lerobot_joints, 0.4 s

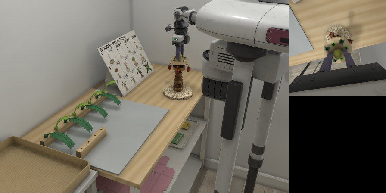R joints 82 103 -90 75 -77 93 -17, 680 -414 228, 1 0 -100, 19 -98 0, 36. Torso joints 660. Base. Camera -159 865 774, 57 -68 -46, -76 -64 -1
{"j1.pos": 81.7, "j2.pos": 103.3, "j3.pos": -90.1, "j4.pos": 75.2, "j5.pos": -77.1, "j6.pos": 92.9, "j7.pos": -17.0, "grip.pos": 32, "t1.pos": 659.6, "forward.pos": 0.0, "left.pos": 0.0, "turn_left.pos": 0.0}

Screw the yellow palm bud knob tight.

{"j1.pos": 81.7, "j2.pos": 101.4, "j3.pos": -87.7, "j4.pos": 75.3, "j5.pos": -79.8, "j6.pos": 94.8, "j7.pos": -68.6, "grip.pos": 32, "t1.pos": 659.6, "forward.pos": 0.0, "left.pos": 0.0, "turn_left.pos": 0.0}
